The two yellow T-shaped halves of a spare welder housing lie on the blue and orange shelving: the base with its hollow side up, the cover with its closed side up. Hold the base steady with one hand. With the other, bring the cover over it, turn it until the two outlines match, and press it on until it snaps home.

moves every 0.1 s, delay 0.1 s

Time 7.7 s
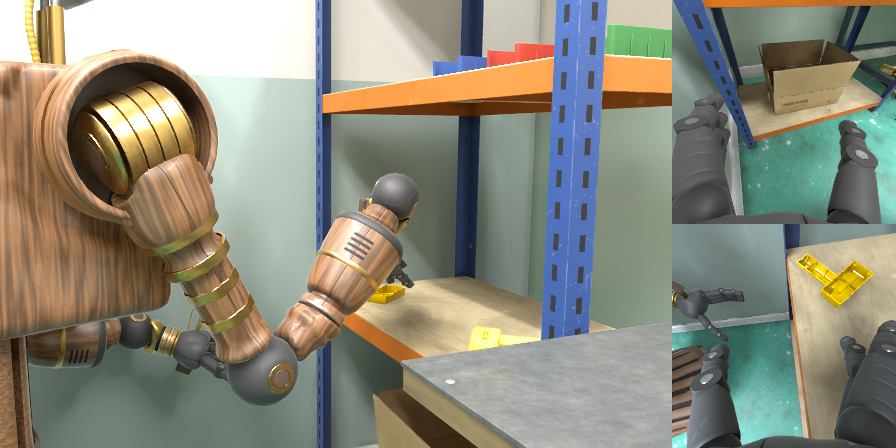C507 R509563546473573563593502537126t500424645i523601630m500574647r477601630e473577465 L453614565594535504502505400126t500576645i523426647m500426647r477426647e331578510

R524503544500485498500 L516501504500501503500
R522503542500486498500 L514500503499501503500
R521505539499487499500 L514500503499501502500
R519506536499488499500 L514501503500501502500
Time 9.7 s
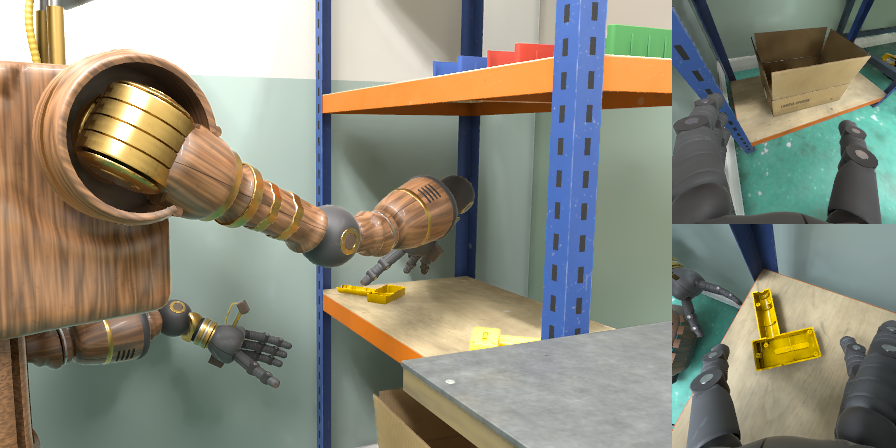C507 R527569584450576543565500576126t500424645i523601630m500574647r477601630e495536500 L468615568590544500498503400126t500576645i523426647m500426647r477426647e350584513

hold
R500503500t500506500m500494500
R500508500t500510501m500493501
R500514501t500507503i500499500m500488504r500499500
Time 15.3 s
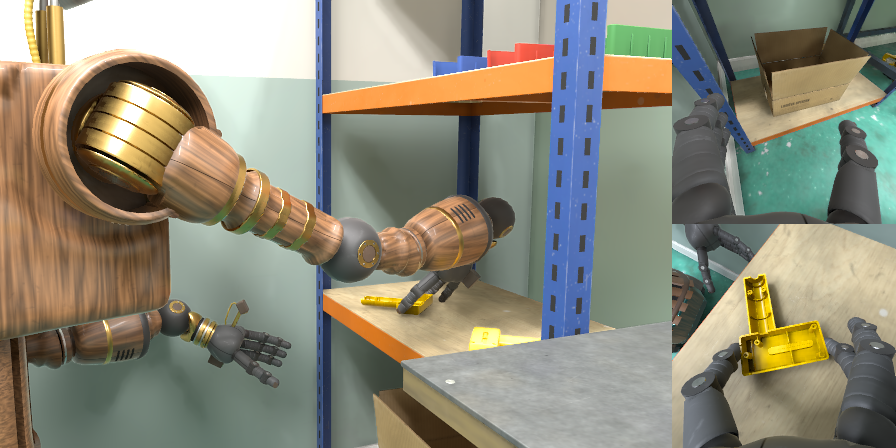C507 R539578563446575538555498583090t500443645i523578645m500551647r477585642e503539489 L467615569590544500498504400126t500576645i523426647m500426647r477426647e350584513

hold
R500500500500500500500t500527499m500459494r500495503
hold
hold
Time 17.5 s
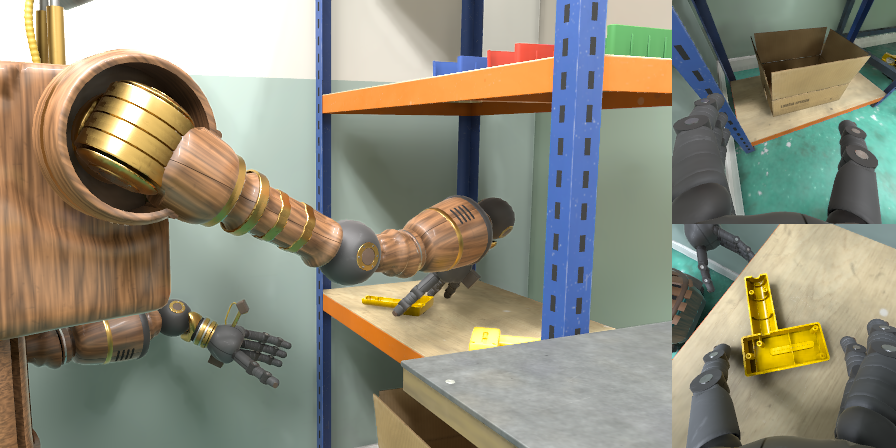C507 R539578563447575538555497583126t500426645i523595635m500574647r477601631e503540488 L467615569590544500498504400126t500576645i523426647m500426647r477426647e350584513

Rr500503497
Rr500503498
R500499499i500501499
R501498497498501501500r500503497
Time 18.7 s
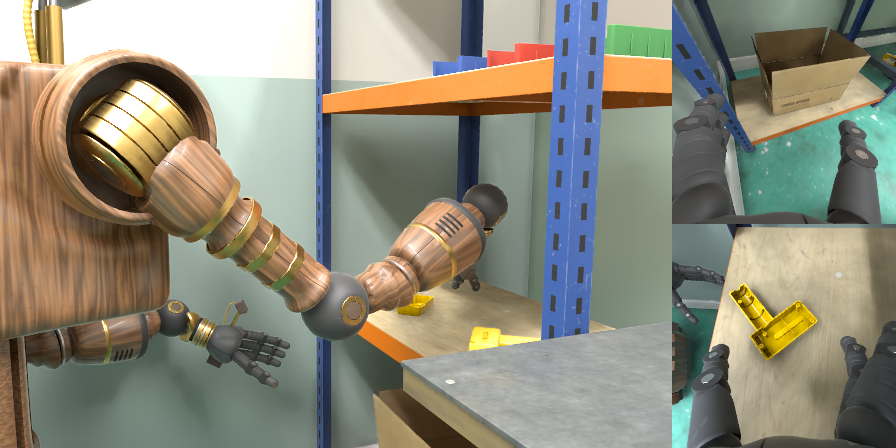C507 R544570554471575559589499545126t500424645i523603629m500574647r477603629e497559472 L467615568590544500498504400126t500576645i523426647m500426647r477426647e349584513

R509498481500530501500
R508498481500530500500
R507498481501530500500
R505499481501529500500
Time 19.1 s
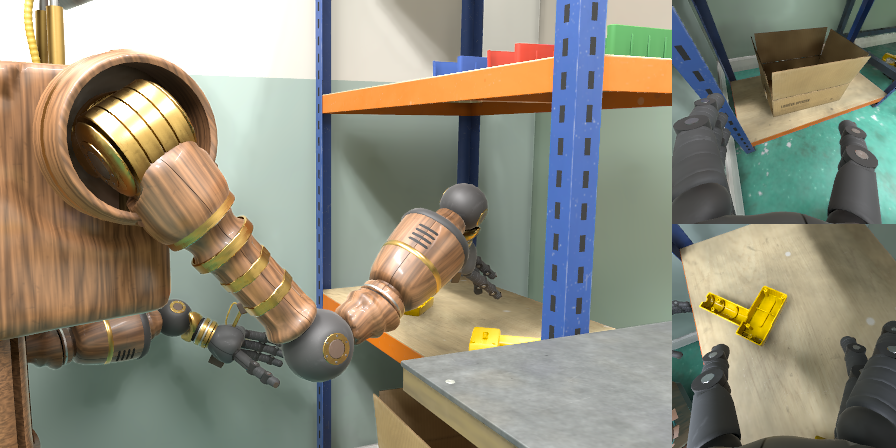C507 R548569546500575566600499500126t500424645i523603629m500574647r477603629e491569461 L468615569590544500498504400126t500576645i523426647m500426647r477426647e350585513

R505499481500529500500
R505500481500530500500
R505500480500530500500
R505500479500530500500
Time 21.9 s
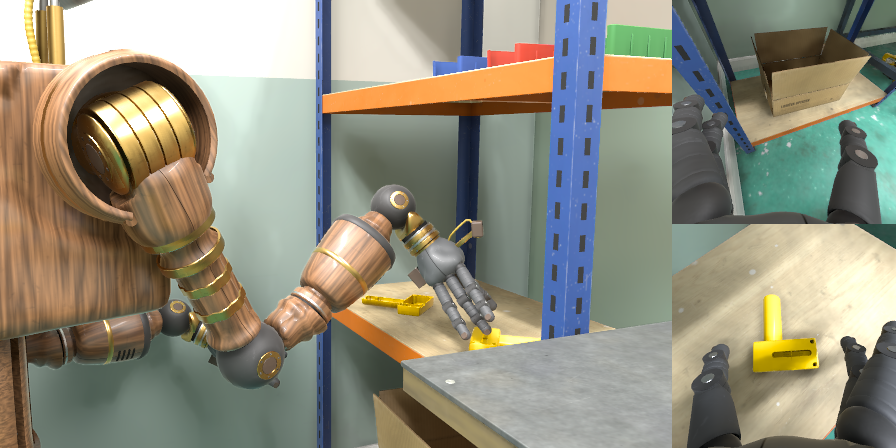C507 R560569507565573480471499404126t500424645i523603629m500574647r477603629e467576476 L468615569590544500498504400126t500576645i523407636m500426647r477407636e350585513

hold
hold
R499499501 L498499500
R499500501 L498498500
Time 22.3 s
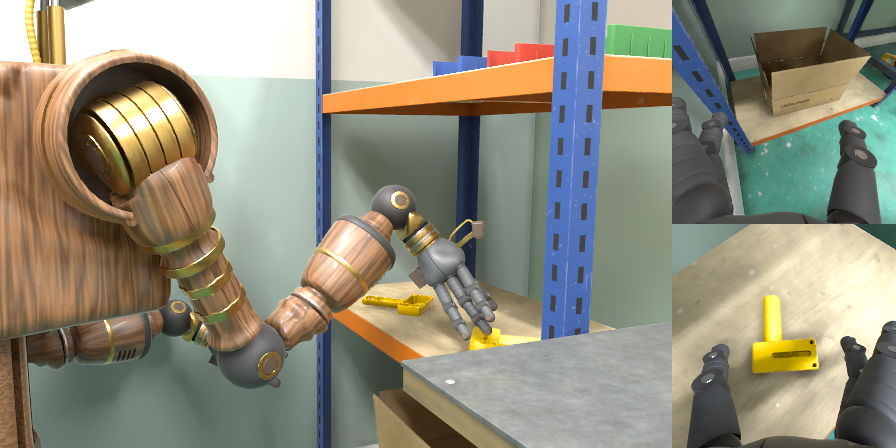C507 R560569507565573479471499404126t500424645i523603629m500574647r477603629e467576475 L468615568590544499498504400126t500576645i523398629m500426647r477398629e350585513

Re497498499 L499497500e498497501
L500494500e499494501
R500500501 L500493501e499493501
Re496495498 L500492501e499492501
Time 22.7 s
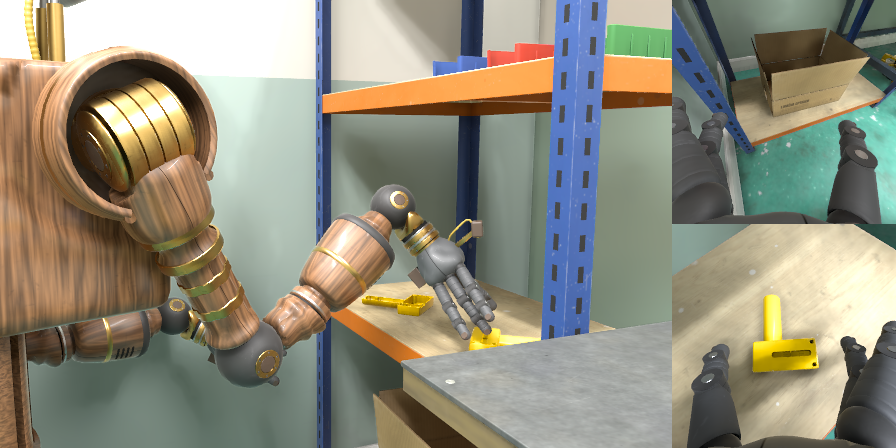C507 R560569507565573480471499404126t500424645i523603629m500574647r477603629e466575475 L467613568590544500498503400126t500576645i523397629m500426647r477397629e350583513

Re496494497 L500491500e500491500
Re495492496 L500489499e500489500
R500500499e495491495 L500487499e500487500
Re495490494 L500486500e500486500
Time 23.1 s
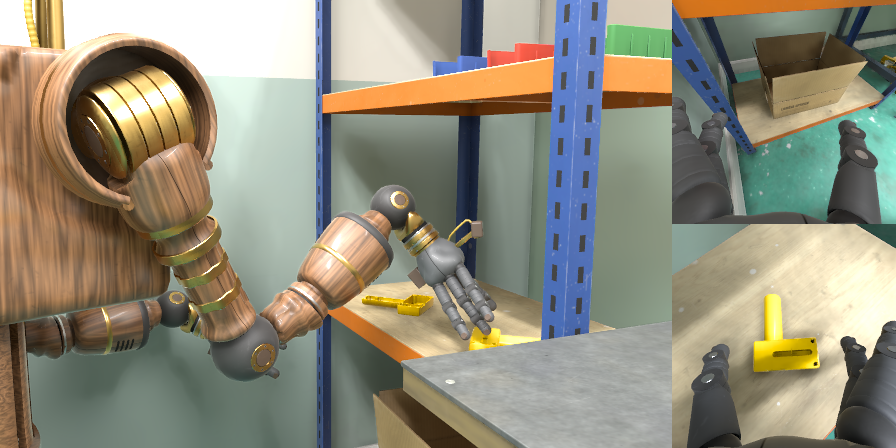C507 R560569507565573480471499404126t500424645i523603629m500574647r477603629e465572474 L467610569590544500498504400126t500576645i523397629m500426647r477397629e350579513

Re495489494 L500485500e500485500
Re495488495 L500484500e500484500
Re494486495 L500483500e500483500
Re494485494 L500482500e500481500
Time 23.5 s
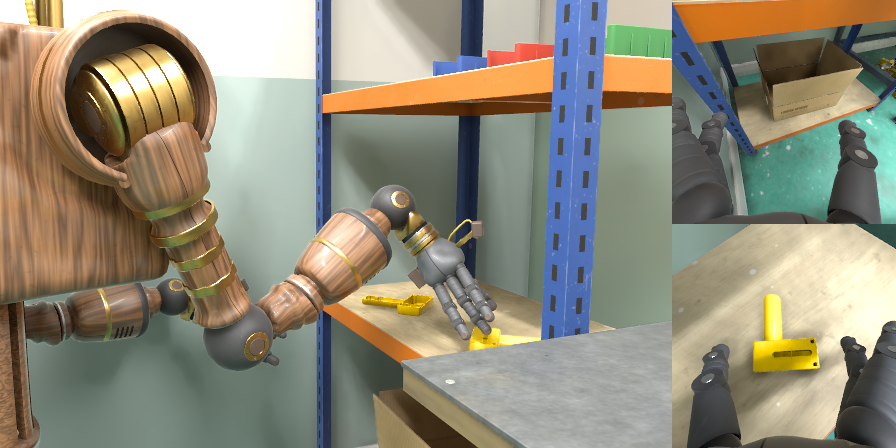C507 R560569507565573480471499404126t500424645i523603629m500574647r477603629e463567472 L467603569590544500498504400126t500576645i523397629m500426647r477397629e350573513

Re494484494 L500480500e500480500
Re494484494 L499479499e499480500
Re494484494 L499478499e499480500
R501501500e495483495 L501479500e500480500
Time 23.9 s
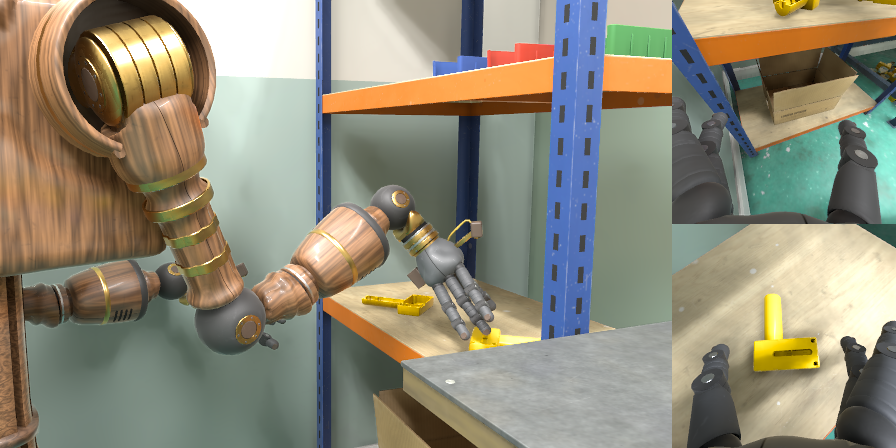C507 R560569507565573480471499404126t500424645i523603629m500574647r477603629e461560469 L467594569590544500498504400126t500576645i523397629m500426647r477397629e349564513

R501501500e496482495 L502478500e502480501
Re496482495 L501477500e501480500
Re496482495 L500477500e500480500
Re496482495 L500477500e500480500
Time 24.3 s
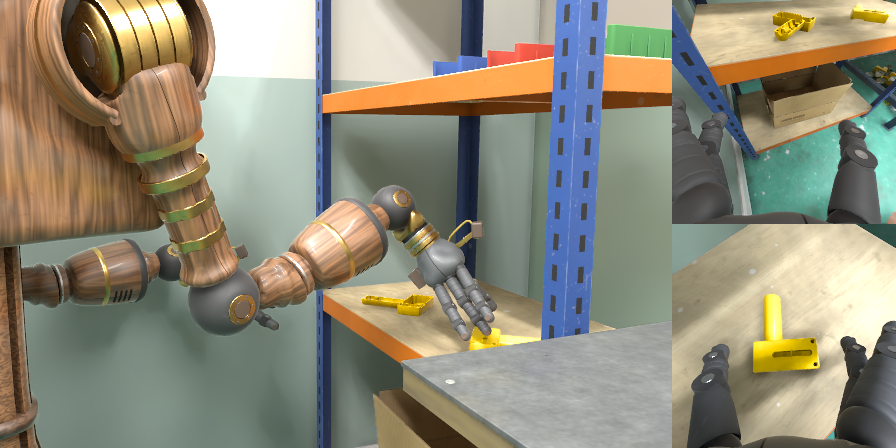C507 R560570507565573479471499404126t500424645i523603629m500574647r477603629e459552467 L467586569590544500498503400126t500576645i523397629m500426647r477397629e350555513

R500499500e497482496 L500478500e499480500
Re497482496 L499480499e499480500
Re497482497 L499480500e498480500
Re497481497 L499480500e499480501
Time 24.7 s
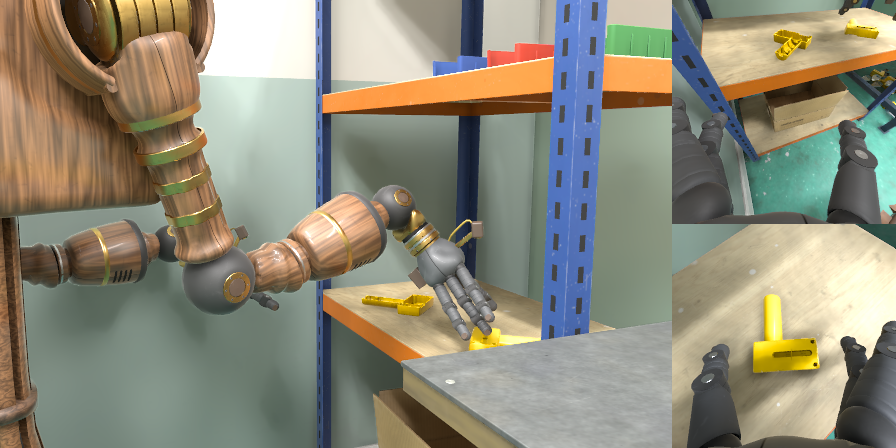C507 R560569507565573480471499404126t500424645i523603629m500574647r477603629e458544465 L467575569590544500498504400126t500576645i523397629m500426647r477397629e350547513

Re498481497 L500480500e500480501
Re498481498 L500480500e500480500
Re499481498 L500480500e500480500
R500499500e499480498 L499479499e500480500
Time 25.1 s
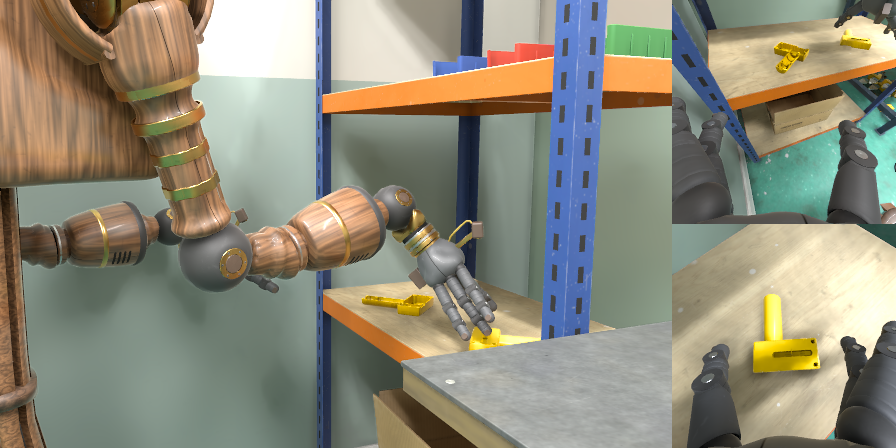C507 R560570507565573479471499404126t500424645i523603629m500574647r477603629e457536464 L468566569590544499498503400126t500576645i523397629m500426647r477397629e350538513

Re500480499 L500480500e500480500
R500500502e500480500 L500480501e499480501
Re500480500 L499481501e499480501
Re500480499 L499481500e499480501
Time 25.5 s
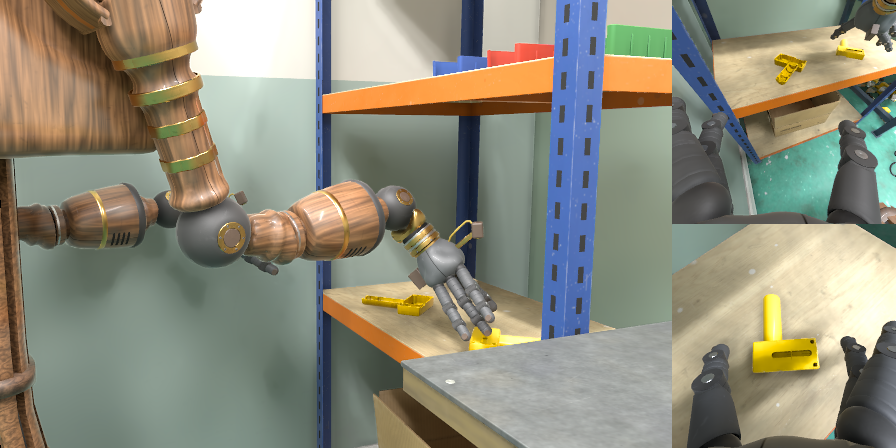C507 R560570507565573479471499404126t500424645i523603629m500574647r477603629e457527463 L468559569590544500498503400126t500576645i523397629m500426647r477397629e350529513

Re501480499 L500483499e500480500
Re501480500 L500484500e500480500
R500499500e501482500 L500485500e500482501
R500499499e501485500 L501486500e501485500
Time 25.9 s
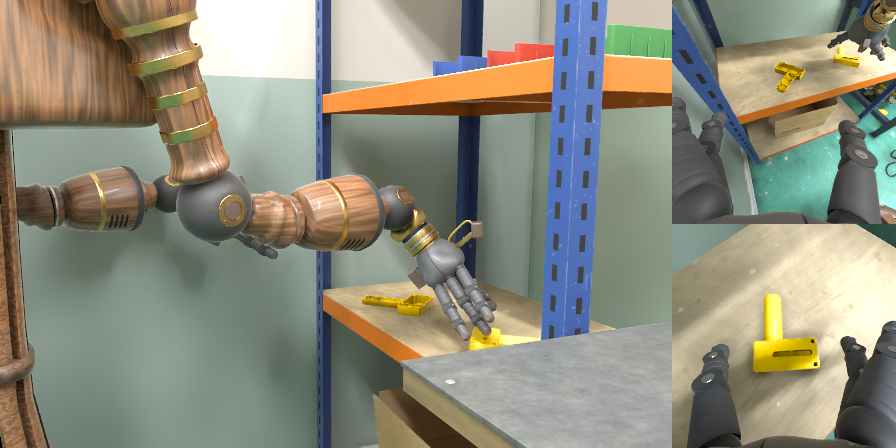C507 R560570507565573480471499404126t500424645i523603629m500574647r477603629e458519463 L467551569590544500498503400126t500576645i523397629m500426647r477397629e350520513

R500499499e501488500 L501488499e501488500
Re501490500 L500489499e500490500
Re501491501 L500490500e499491500
L498491500e499493500
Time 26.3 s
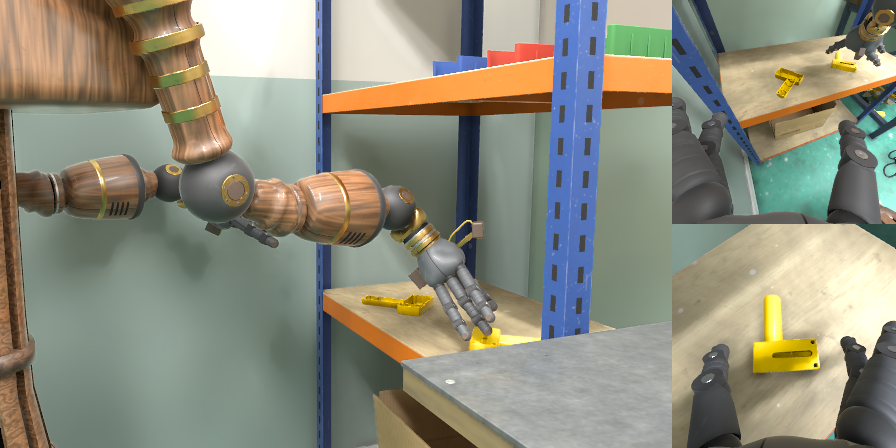C507 R560570507565573480471499404126t500424645i523603629m500574647r477603629e459513463 L468545569590544500498503400126t500576645i523397629m500426647r477397629e350515513

R499498500 L499493500e499494501
R501499500 L501496500e501496500
L502497500
hold
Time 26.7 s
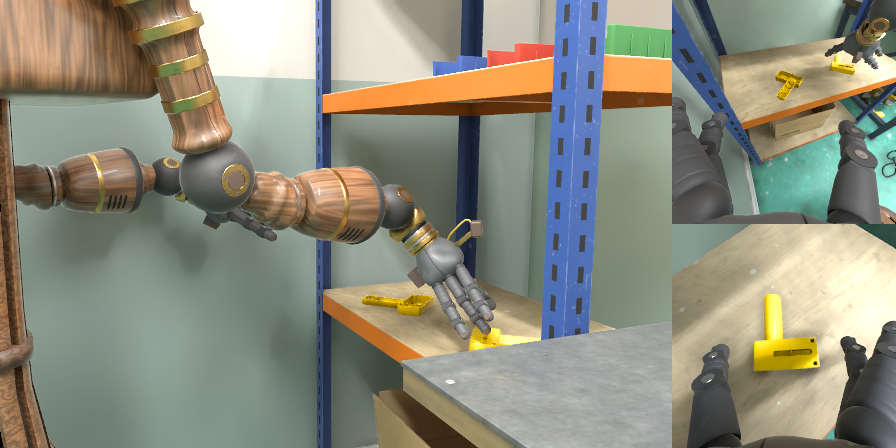C507 R560569507565573480471499404126t500424645i523603629m500574647r477603629e459510464 L467542569590544500498504400126t500576645i523397629m500426647r477397629e350512513

hold
hold
hold
R499504500t500506500m500494500
R498508501t500511500m500490500 L499500500
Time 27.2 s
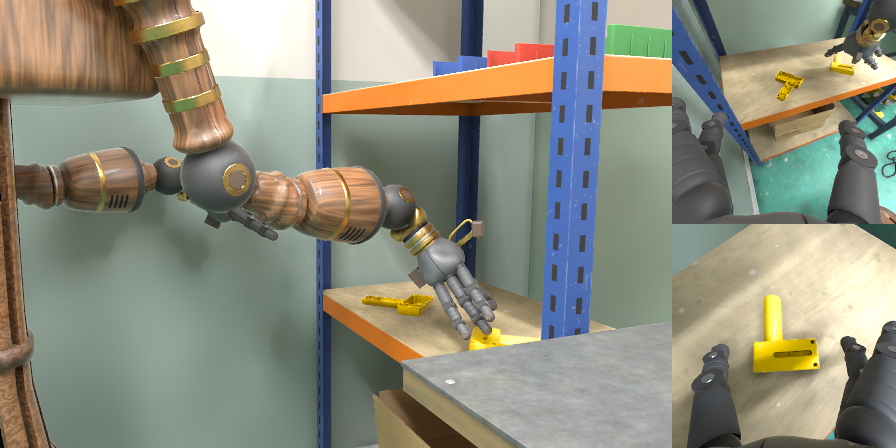C507 R560569507565573480471499404126t500424645i523603629m500574647r477603629e459510464 L468542569590544500498504400126t500576645i523397629m500426647r477397629e350512513

R498512501500500499500t500507502i500498502m500489503r500498502
R499515501t500500499i500499500m500499499r500500501
R499515500t500501499m500497499
R500512500i500500499m500499499 L500499500
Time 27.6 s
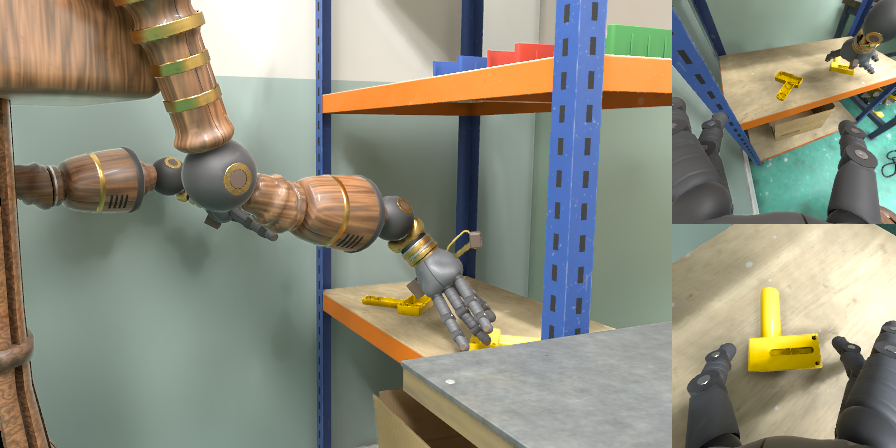C507 R560575507565573479471499404115t500432646i523602630m500564648r477602629e460509464 L467542568590544499498504400126t500576645i523397629m500426647r477397629e350512513

R501508501t500503499m500497499
R501504501t500504500r500501499 L500499500
R500501501t500508502i500503497m500486502r500500499
Rt500502500i500505496m500499500r500501499
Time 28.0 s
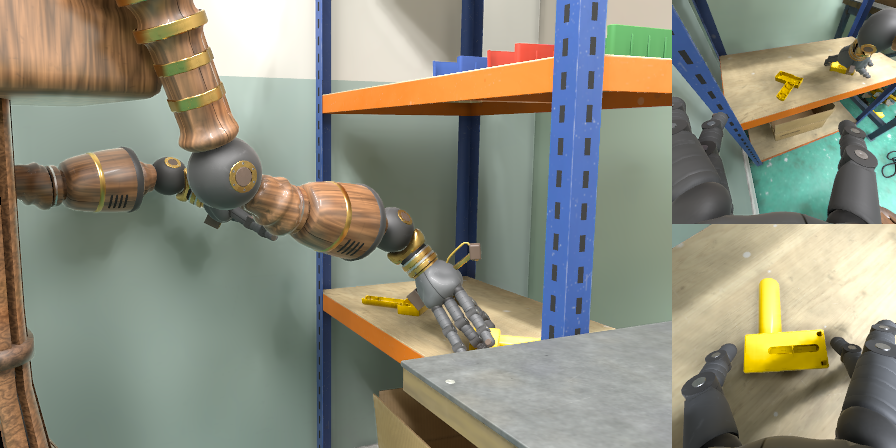C507 R560579507566573480471499404110t500434645i523598633m500562647r477601630e461509465 L467542569590544500498503400126t500576645i523397629m500426647r477397629e350512513

Rt500506501i500504497m500490501r500501499 L500500500
Rt500499499m500506499r500504496
R500500498i500503497
hold
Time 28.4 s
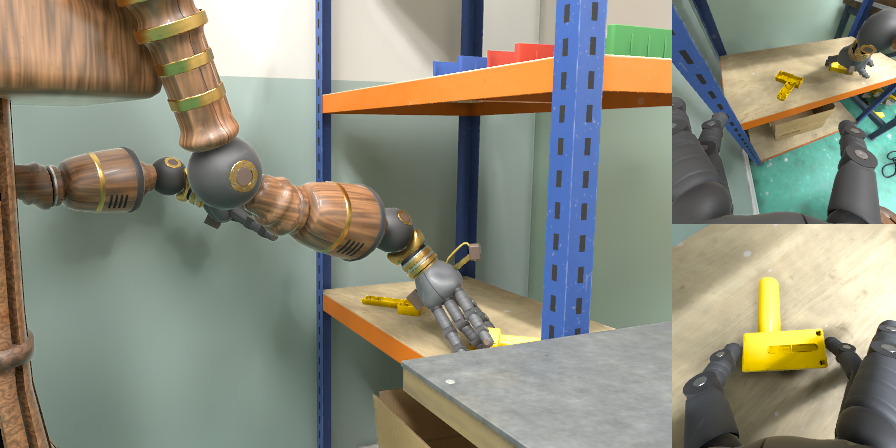C507 R560579508565573480471499404098t500439646i523601631m500555648r477600632e461509465 L467542569590544500498504400126t500576645i523397629m500426647r477397629e350512513

Rt500505499m500497499r500503497
R499499500t500506500m500491500
Rt500506500m500496500
Rm500495500r500503497
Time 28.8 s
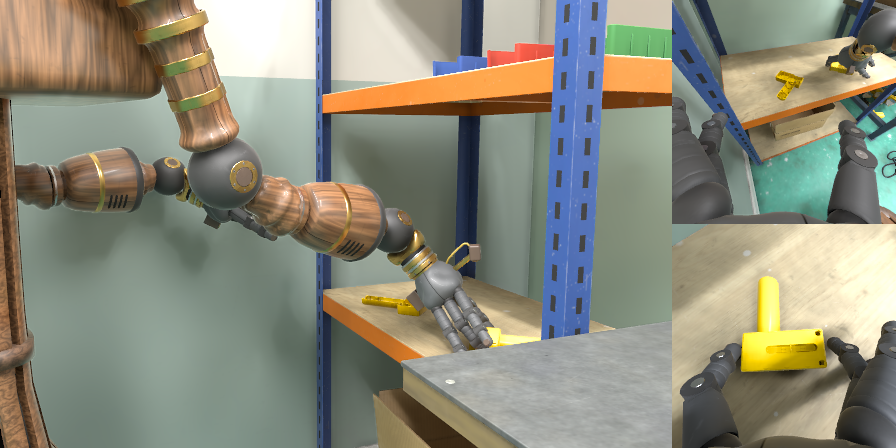C507 R560579508565573480471499404098t500441645i523602629m500557647r477600632e461509465 L467542569590544500498504400126t500576645i523397629m500426647r477397629e350512513

R501500499 L502500500
hold
Rt500503501i500499501m500493501r500503497
Rt500515501i500495504m500476499r500501500
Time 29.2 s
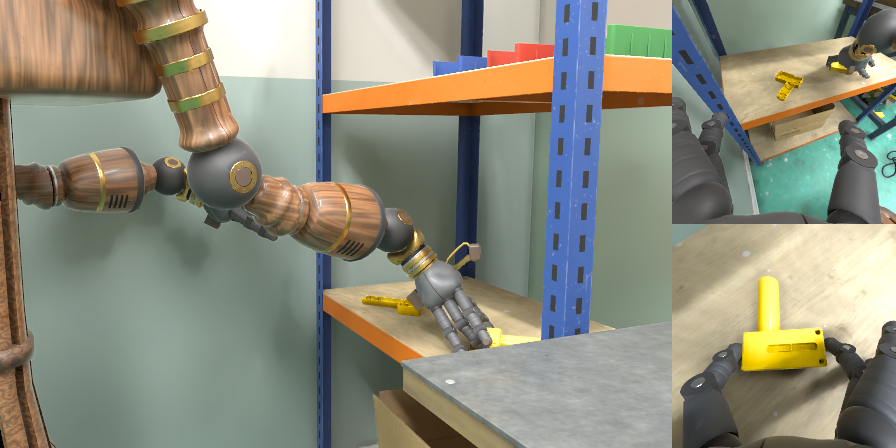C507 R560579507565573480471499404094t500442645i523602629m500554647r477599632e461509465 L467542569590544500498504400126t500576645i523397629m500426647r477397629e350512513

Rt500526500i500494505m500460495r500497502
Rt500529499i500494505m500459494r500495504
Rt500528498i500494505m500461494r500494505
Rt500524499i500494505m500466496r500494505
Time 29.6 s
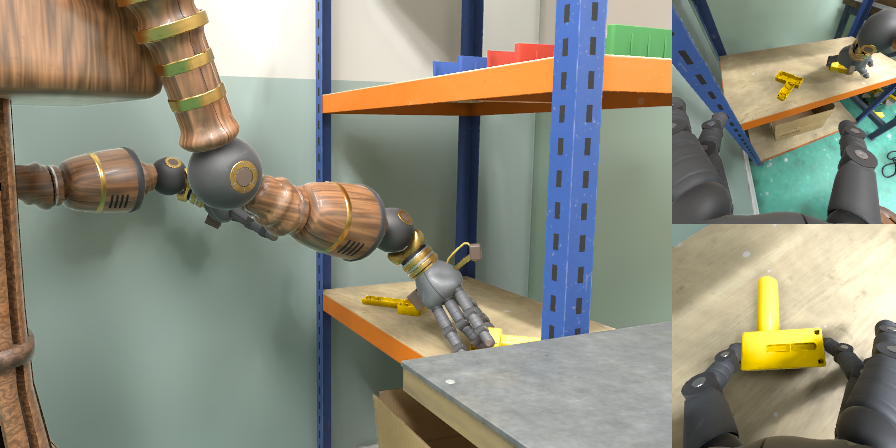C507 R560579507565573480471499404089t500444645i523598633m500551647r477598633e461509465 L468542569590544500498504400126t500576645i523397629m500426647r477397629e350512513

R499500501t500520500i500493505m500471497r500494505 L499499500
Rt500517500i500493504m500474498r500494504
Rt500514500i500494504m500478499r500494504 L499500501
Rt500512500i500493504m500481499
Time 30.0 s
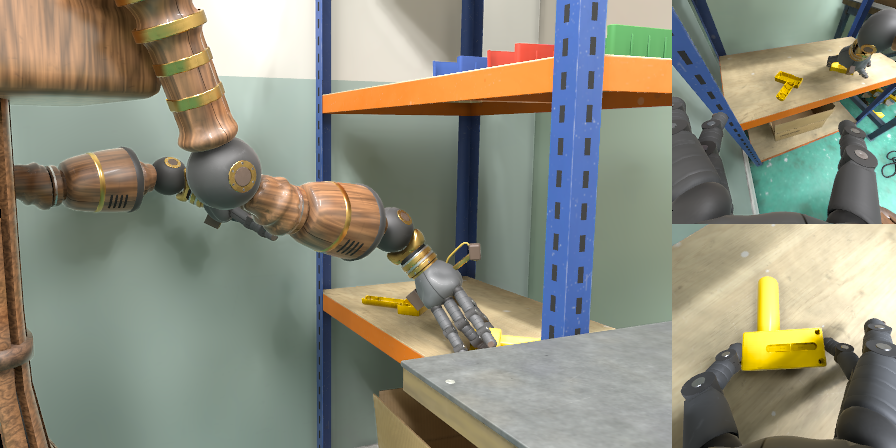C507 R560579507565573479471498404090t500444645i523590639m500551647r477595636e461509465 L468542568590544500498504400126t500576645i523397629m500426647r477397629e350512513

R500500501t500511500i500493504m500483499r500493504
Rt500511501i500495503m500484500r500493504
Rt500510501i500496502m500485500r500493504
R500501499501498500500t500509501m500486500r500493504
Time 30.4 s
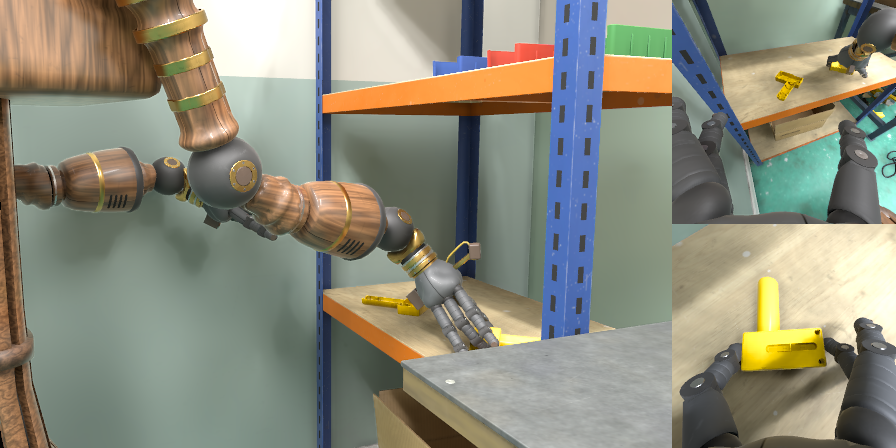C507 R560579507565573479471498404090t500444645i523583643m500552647r477592637e461509465 L467542569590544500498504400126t500576645i523397629m500426647r477397629e350512513

R500501498501495500500m500487500
R499501496501488500500i500499500m500486500r500493504
R498501495501480499500t500515500m500480499r500493504 L501500500
R497501493501475499500t500522500m500469497r500493504
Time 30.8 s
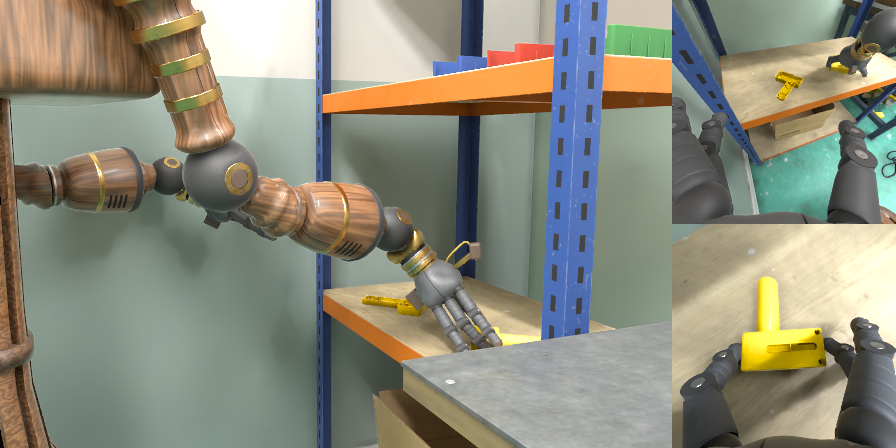C507 R559578507566573485480498402091t500443645i523580644m500552647r477590638e459510462 L467542569590544500498504400126t500576645i523397629m500426647r477397629e350512513

R497501492501472499500t500530498i500499500m500457492
R497502492502470499500t500531498m500455492r500493504
R496502493502470500500 L499499499
R497501493502470500500t500530498i500499501m500456492 L499499499
